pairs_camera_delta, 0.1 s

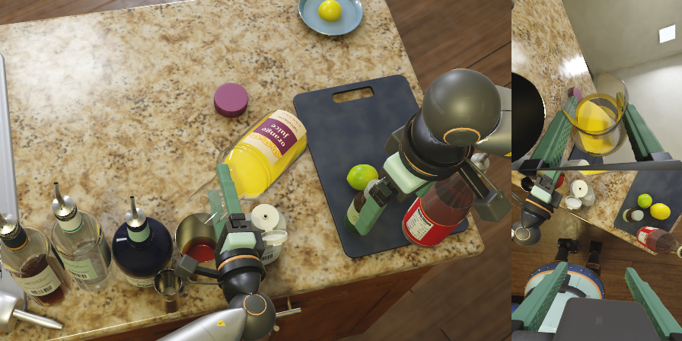R 165 43 791, -8 44 90, 82 -48 31, 80. L -58 23 1030, -23 -77 60, 26 -64 -72, 54. Camera 1132, 8 -43 -90

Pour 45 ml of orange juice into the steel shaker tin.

R: position x=+0 y=+1 z=-1 | L: position x=+1 y=+0 z=-2 rotation rx=+1.5 ry=+0.8 rz=-0.3 grip=-10
